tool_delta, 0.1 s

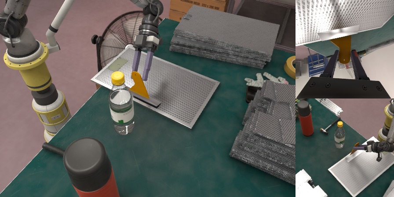R -32 583 616, -20 62 -76, 79 -36 -50, 39. Camera 1515, 0 75 66, 100 1 0

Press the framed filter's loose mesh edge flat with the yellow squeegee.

R504498504500500500491
